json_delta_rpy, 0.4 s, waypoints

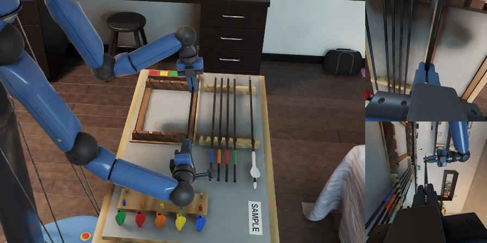R 548 -43 176, -1 100 0, -22 0 98, 8. L 545 302 174, 15 0 -99, -99 0 -15, 8. Base. Camera 626 -1285 1229, -6 79 -61, 100 9 1

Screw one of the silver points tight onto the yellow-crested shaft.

{"right": {"position": {"x": -0.2, "y": 0.1, "z": 0.2}, "rotation": {"roll": -0.2, "pitch": 16.4, "yaw": -0.1}, "grip": 0.20}, "left": {"rotation": {"roll": 0.2, "pitch": 0.0, "yaw": -0.3}, "grip": 0.00}, "base": {"forward": -0.1, "left": 0.0, "turn_left": 0.0}}
